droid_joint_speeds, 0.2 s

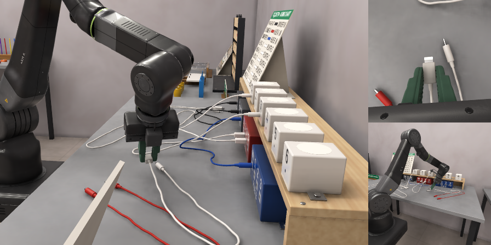R joints 24 38 73 19 89 -137, 495 -177 53, -16 43 -89, 94 34 0, 17. Torso joints 299. Base. Camera 642 -938 362, -8 96 -28, 100 9 1

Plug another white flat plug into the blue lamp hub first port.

[0.10, 0.01, -0.11, 0.35, -0.31, 1.04, 0.91, 0.000, 0.000, 0.000, 0.00]
